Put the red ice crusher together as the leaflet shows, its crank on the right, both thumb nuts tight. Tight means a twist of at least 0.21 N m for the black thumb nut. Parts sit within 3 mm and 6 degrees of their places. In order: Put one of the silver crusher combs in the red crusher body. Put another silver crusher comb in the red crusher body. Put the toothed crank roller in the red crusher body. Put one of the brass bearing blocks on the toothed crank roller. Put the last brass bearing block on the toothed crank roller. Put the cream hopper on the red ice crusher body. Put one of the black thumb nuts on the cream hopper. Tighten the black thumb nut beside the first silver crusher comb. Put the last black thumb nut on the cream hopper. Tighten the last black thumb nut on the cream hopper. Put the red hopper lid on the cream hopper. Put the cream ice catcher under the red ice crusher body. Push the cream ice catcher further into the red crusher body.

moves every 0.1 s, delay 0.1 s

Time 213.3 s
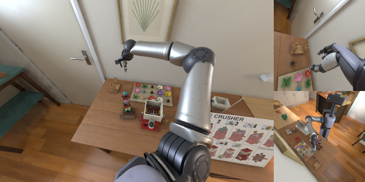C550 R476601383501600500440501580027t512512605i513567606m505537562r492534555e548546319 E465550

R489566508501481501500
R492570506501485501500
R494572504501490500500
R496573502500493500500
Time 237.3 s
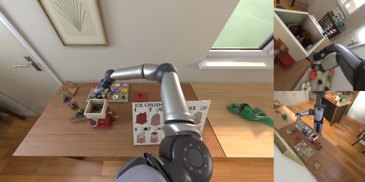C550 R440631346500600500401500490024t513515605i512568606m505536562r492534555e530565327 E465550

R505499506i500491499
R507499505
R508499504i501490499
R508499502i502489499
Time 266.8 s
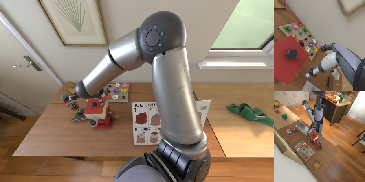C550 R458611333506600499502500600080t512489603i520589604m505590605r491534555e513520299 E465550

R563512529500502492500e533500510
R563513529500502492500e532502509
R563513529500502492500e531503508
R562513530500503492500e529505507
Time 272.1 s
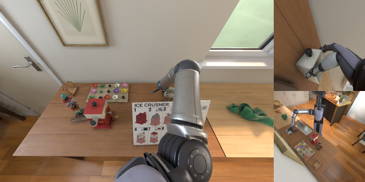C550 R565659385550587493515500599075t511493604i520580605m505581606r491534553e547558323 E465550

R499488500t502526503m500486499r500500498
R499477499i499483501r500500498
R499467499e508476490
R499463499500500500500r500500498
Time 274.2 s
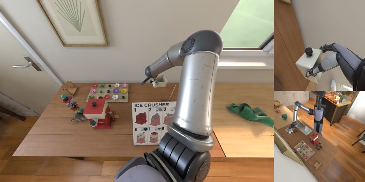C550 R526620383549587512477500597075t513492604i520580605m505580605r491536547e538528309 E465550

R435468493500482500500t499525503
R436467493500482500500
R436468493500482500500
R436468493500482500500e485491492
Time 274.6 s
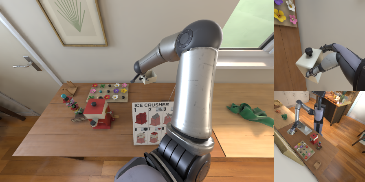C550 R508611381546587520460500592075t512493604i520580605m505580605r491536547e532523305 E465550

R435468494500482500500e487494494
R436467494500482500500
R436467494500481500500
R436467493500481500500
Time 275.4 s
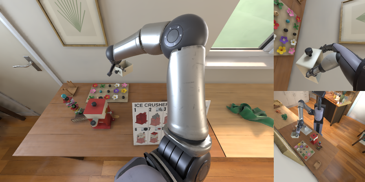C550 R467591378535587536427501569075t512493604i520580605m505580605r491536547e523522304 E465550

hold
hold
hold
hold
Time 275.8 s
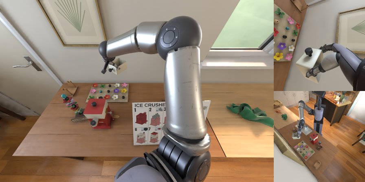C550 R462589378532587538424500565075t512493604i520580605m505580605r491536547e522523304 E465550

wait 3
R500499498
hold
Rt501524503
hold
hold
B500502499
B499506496
B498514492
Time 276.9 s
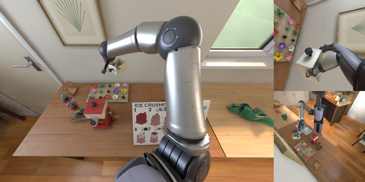C550 R462589378532587537424500565075t512493604i520580605m505580605r491536547e521523304 E465550

B497522488
B496529484
R498498497 B495536479
B494543475
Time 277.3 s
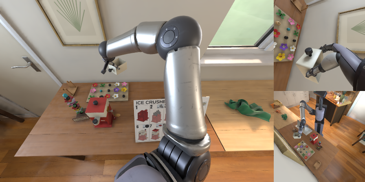C550 R462589377532587538424500565075t512493604i520580605m505580605r491536547e521523304 E465550

B493549472
B493554469
B492559466
B492564463
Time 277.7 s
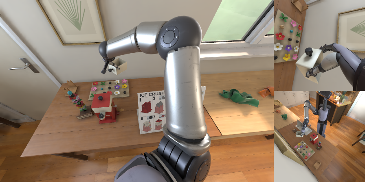C550 R462589378532587538424500565075t512493604i520580605m505580605r491536547e520523302 E465550

B492568461
B492571459
B491573458
B491574457
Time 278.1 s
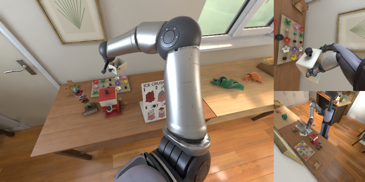C550 R462589378532587538424500565075t512493604i520580605m505580605r491536547e522523304 E465550

B491575457
B491575457
B491575457
B491573458
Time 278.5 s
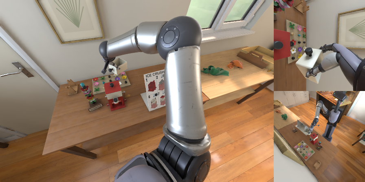C550 R462589378532587538424500565075t512493604i520580605m505580605r491536547e520523302 E465550

B491570460
B492567462
B493563463
B493559466
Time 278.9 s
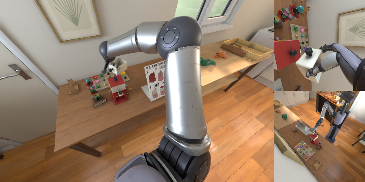C550 R462589378532587538424500565075t512493604i520580605m505580605r491536547e521523303 E465550

B493553469
B493548473
B494541476
B495535480
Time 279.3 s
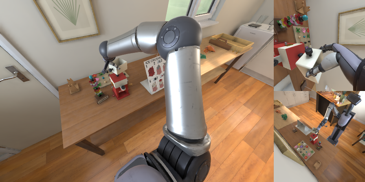C550 R462589378532587538424500565075t512493604i520580605m505580605r491536547e522523305 E465550

B496527484
B497520488
B498513493
hold
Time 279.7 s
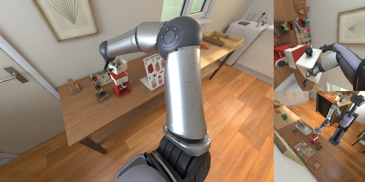C550 R462589378532587538424500565075t512493604i520580605m505580605r491536547e522523305 E465550

hold
hold
Rt501523503i499483500m499487499
hold
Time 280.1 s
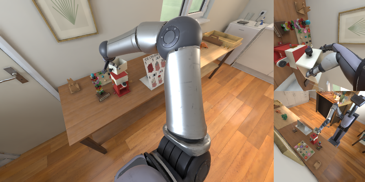C550 R462589378532587538424500565075t512493604i520580605m505580605r491536547e522523304 E465550

hold
R503498495500496500500
R509497492501491500500
R516495488501484499500
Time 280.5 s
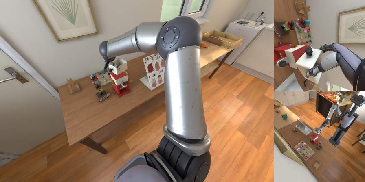C550 R463589378531587538423500563075t513492604i520580605m505580606r491536547e524522304 E465550

R520494485501480499500
R522493483501477499500
R523494482501476500500
R523494482502476500500
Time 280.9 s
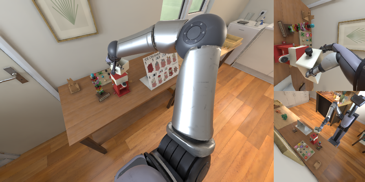C550 R470587373521586546409500541075t513492604i520580605m505580606r491536547e539522304 E465550

R523494482502476500500t499523503
R523495482502475500500
R522497482501475500500
R523500483501475500500e554549506
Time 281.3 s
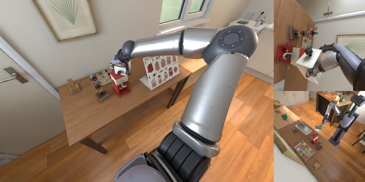C550 R477586368507585552401499514075t512492604i520580605m505580606r491536547e558531304 E465550

R522502483501475500500e550559507
R523507483502475500500e545566506
R523511484502475500500e537568504
R523519484502476500500e531568500
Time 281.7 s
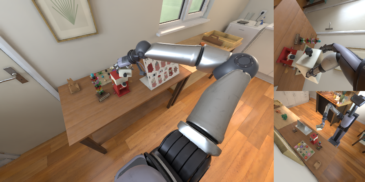C550 R483587363494585553401499490075t512492604i520580605m505580606r491536547e573551306 E465550

R523527485501476500500e524564497
R522541486501478500500
R520553488501480500500
R514563490501486500500
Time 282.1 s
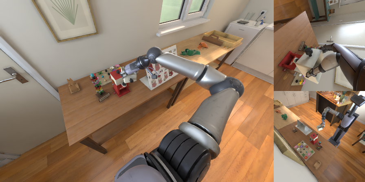C550 R490597358479584551407499464075t512492604i520580605m505580606r491536547e581570304 E465550

R508568493501491500500
R503570496
R501571498
R500571499
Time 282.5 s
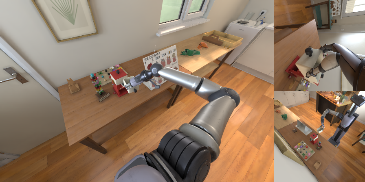C550 R493619356474583549411499454075t512492604i520580605m505580606r491536547e582575303 E465550

R499570500
R496568504500500499500
R492564509
R486551516
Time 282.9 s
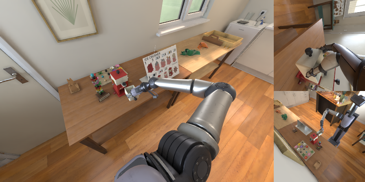C550 R492645357474584548411499454075t512492604i520579605m505580606r491536547e574570311 E465550

R482536519
R485518515
R490507508
hold
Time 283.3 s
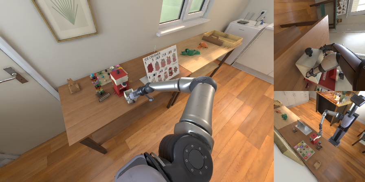C550 R488654362474584548411500454075t512492604i520579605m505580606r491536547e566573317 E465550

hold
hold
R500499499
R499500499t500522503i499483501
R497501500500499500500
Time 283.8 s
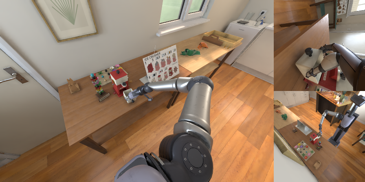C550 R487655363474584549411499454075t512492604i520579605m505580606r491536547e565573317 E465550

R496502502500499499500
R494502502
R494502503501499499500
R493502502
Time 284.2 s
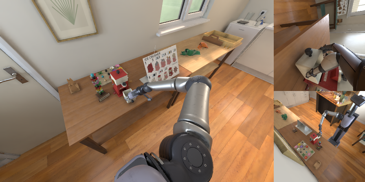C550 R486656364474584548412500453075t512492604i520579605m505579606r491536547e563574318 E465550

R493501503
R493500503
R493500503
R493500502
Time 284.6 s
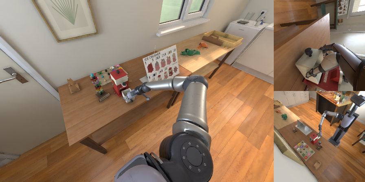C550 R484656365474584548412501452075t512492604i520579605m505579606r491536547e561574320 E465550

R493499502
R493498503
R493498503
R493499503
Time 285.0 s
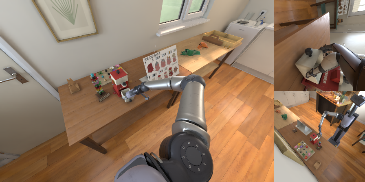C550 R482656366474584549412501452075t512492604i520579605m505579606r491536547e559574321 E465550

R493499503
R493499503
R493499503
R493499502
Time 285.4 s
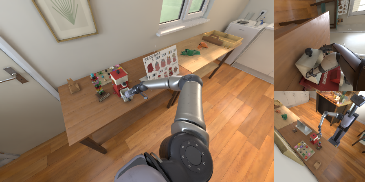C550 R480656368474584549412501452075t512492604i520579605m505579606r491536547e557575322 E465550

R493499502
R495499504500499499500
R497499506500498499500
R498499506500496500500
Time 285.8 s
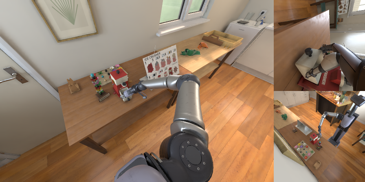C550 R478656369475584548412501452075t512491604i520579606m505579606r491536547e554575323 E465550

R498499506500496500500
R499499506500496500500
R499499507500496500500
R499499507500496500500
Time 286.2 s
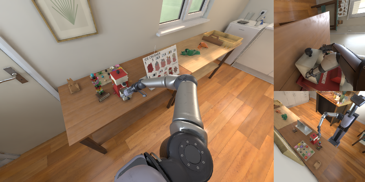C550 R478656372472584546415501447075t512491604i520579606m504579606r491536547e553576323 E465550

R499499507500496500500
R499499507501496500500
R500500505503497501500
R500503502506498504500
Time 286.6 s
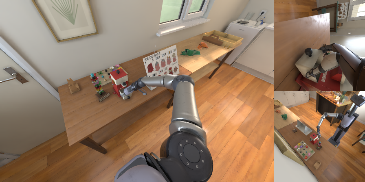C550 R477657374470584546417501444075t512491604i520579606m505579606r491536547e551578324 E465550

R500505499509499506500
R501507498512500508500
R501505498511500507500
R501503498508500505500
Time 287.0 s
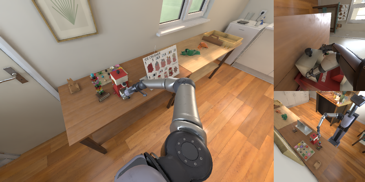C550 R477658374463575555418501443075t512491604i520579606m504579606r491536547e555582322 E465550

hold
hold
hold
hold
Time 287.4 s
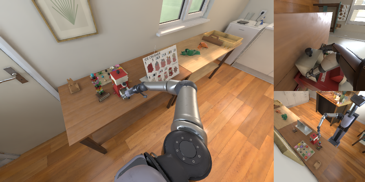C550 R477659374462573557418501443078t512489603i520580605m504580606r491536547e556583321 E465550

Rt500512503i500491501m500494500
Rt500501500i500499500m500499500
Rt500499500i500501500m500501500
Rt500499500i500503500m500503500
Rt500498499i500504500m500504500
Ri500507499m500509500r500499502
Rt501501500i500507499r500499504
Rt501501501r500499504
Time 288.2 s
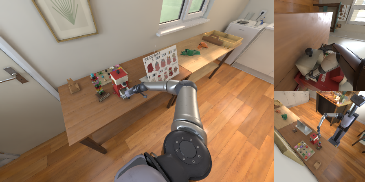C550 R477659374462573557418501443080t512488602i520589604m504589606r492535550e556583321 E465550

Rt501502501m501502500r500499505
Rr500499504
Rr500499504
Rm500500499
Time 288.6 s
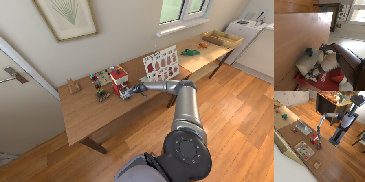C550 R477659374462573557418501443080t512488603i520589604m505590605r492533555e556583321 E465550

hold
Rt500502501
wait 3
Rt501503501
R501501497498500500500
R505504492495500500500
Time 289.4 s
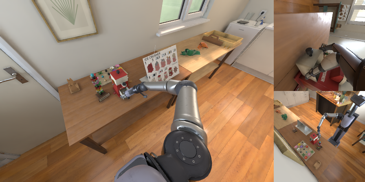C550 R477659374462573557418501443080t512489603i520590604m505590605r492533555e556583321 E465550

R510508486491500500500
R515511480487499500500
R523512481487499501500
R534510487490499501500t500499500
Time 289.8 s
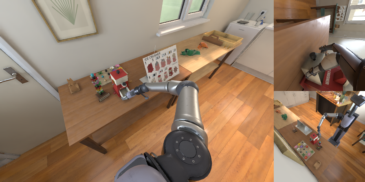C550 R483663368461580546418493443080t513491604i520590604m505590605r492533555e558584320 E465550

R540508496
R538505505
R528503510499500500500
R516502508t500499500
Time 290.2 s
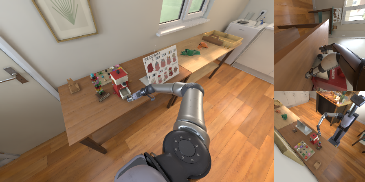C550 R494665369461581543418491443080t513490603i520590604m505590605r492533555e563585318 E465550

hold
hold
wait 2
R495499505
R491498512
